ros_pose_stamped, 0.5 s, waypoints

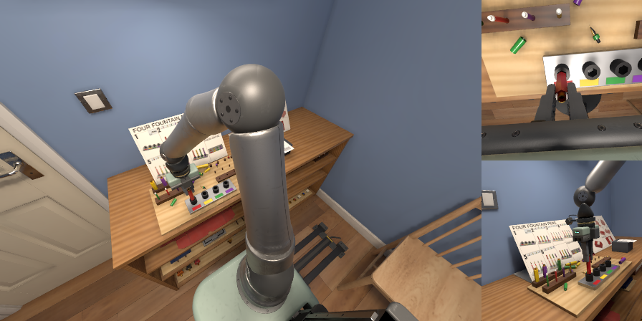R 436 86 121, -1 0 -100, 0 -100 0, 15. Base. Camera 1 107 689, 59 -37 -71, -53 -85 0
pose: {position: {x: 0.4360, y: 0.0858, z: 0.1210}, orientation: {x: 1.000, y: 0.002, z: -0.003, w: 0.001}}
gripper: {position: 0.0153}
base: {forward: 0.0000, left: 0.0000, turn_left: 0.000}

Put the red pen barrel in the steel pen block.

pose: {position: {x: 0.4360, y: 0.0856, z: 0.0930}, orientation: {x: 1.000, y: 0.002, z: -0.003, w: 0.003}}
gripper: {position: 0.0103}
base: {forward: 0.0000, left: 0.0002, turn_left: 0.000}
